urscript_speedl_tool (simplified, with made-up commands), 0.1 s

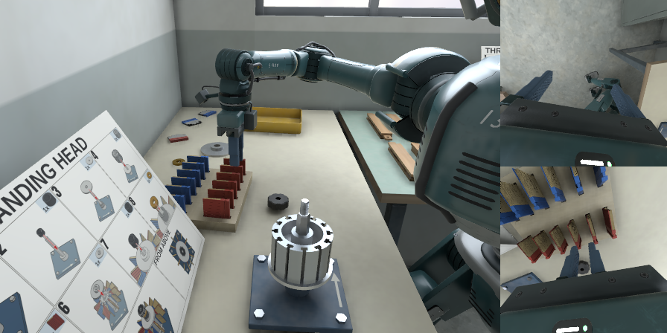R -30 352 734, 1 100 0, 26 0 97, 19. L 488 275 -75, 1 100 0, -90 1 43, 110. Base. Camera 449, 0 45 89, 100 0 0

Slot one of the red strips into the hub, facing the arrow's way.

right: speedl(in_tool([0.039, 0.061, 0.026, -0.01, 0.01, -0.30]), a=5)
right: rq_move(210)
left: speedl(in_tool([0.000, 0.000, 0.000, 0.00, 0.00, 0.00]), a=5)
left: rq_move(0)
set_base([0.000, 0.000, 0.00])
